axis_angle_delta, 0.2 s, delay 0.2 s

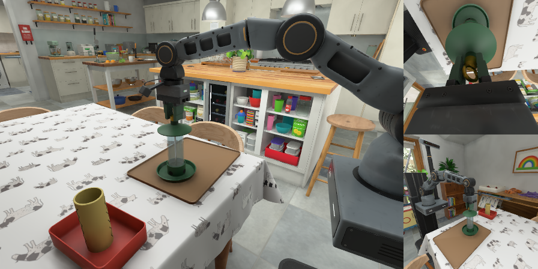R 664 56 225, 0 0 -100, 100 -10 0, 24. Camera 290 600 444, 41 -82 -40, -89 -45 1

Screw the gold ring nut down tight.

position: 0.0 0.0 0.0; rotation: -0.02 0.01 1.00 0.5; gripper: 4.2
